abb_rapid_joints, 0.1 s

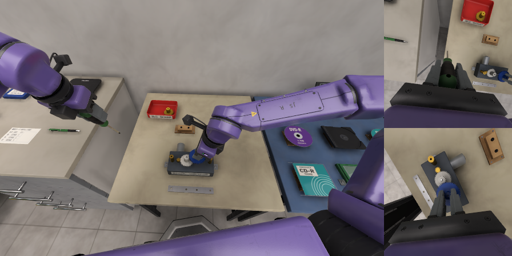R joints 132 44 56 136 87 61 4, 363 -68 111, 14 27 -95, 88 -47 0, 16. L joints 153 60 51 119 83 94 11, 460 235 254, 30 -7 -95, -20 -98 0, 35. Torso joints 666. Base. Head -8 52. Camera 124 -11 575, 61 -9 -79, -15 -99 0
T_ROB_R: MoveAbsJ [132.2,44.1,56.5,136.1,87.3,60.6,4.2], vmax, fine, tool0;
T_ROB_R: g_MoveTo 15.9;
T_ROB_L: MoveAbsJ [152.9,60.1,50.8,119.3,83.2,94.1,10.8], vmax, fine, tool0;
T_ROB_L: g_MoveTo 35.4;
Set_torso [665.7];
Set_base [0.0,0.0,0.0];
Set_head [-8.4,52.0];

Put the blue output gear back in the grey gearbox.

T_ROB_R: MoveAbsJ [131.6,43.9,55.6,136.3,85.9,59.6,5.2], vmax, fine, tool0;
T_ROB_R: g_MoveTo 0.1;
T_ROB_L: g_MoveTo 25.5;
